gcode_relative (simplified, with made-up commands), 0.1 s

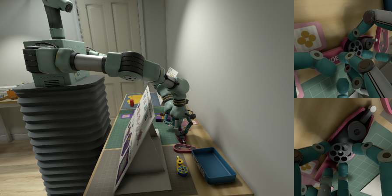R 610 -125 27, 0 0 -100, -100 -1 0, 38, tips 0 -32 147, 22 12 147, -20 12 147. L 615 -82 36, 23 -60 -76, 27 -71 65, 10, tips 0 0 147, 16 -10 108, -16 -10 108. Base. Camera 458 -858 443, -1 96 -29, 100 -1 -7

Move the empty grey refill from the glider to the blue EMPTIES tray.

T1 G91 G1 X0.0 Y0.0 Z0.0 A0.0 B0.0 C0.0 S20.4
T1 M100 (thumb) 0.0 9.2 -2.9
T1 M100 (index) -8.9 -5.7 -4.0
T1 M100 (middle) 11.2 -5.2 -5.4
T2 G91 G1 X0.0 Y0.0 Z0.0 A0.0 B0.0 C0.0 S12.1
T2 M100 (thumb) 0.0 1.3 0.1
